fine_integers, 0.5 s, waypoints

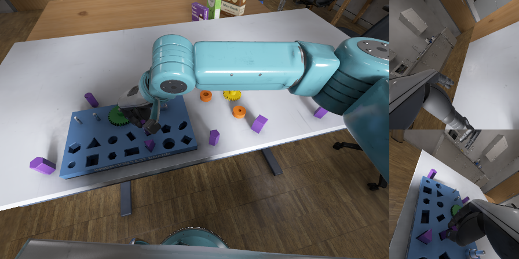R 427 150 74, 1 0 -100, 37 93 0, 6, tips 15 37 123, 21 56 124, 4 61 125. L 373 516 221, 0 0 -100, -44 -90 0, 96, tips 15 12 123, 21 -106 124, 4 -106 125. Camera 182 4 427, 55 3 -83, 5 -100 0
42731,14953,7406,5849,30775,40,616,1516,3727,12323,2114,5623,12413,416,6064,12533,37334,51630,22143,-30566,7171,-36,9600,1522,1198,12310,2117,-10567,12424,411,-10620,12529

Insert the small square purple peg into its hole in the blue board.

42622,14956,6066,5879,30774,40,0,1522,5001,11903,2053,5030,12198,403,5169,12139,37333,51625,22146,-30566,7172,-37,9600,1522,1198,12310,2117,-10567,12424,411,-10620,12529
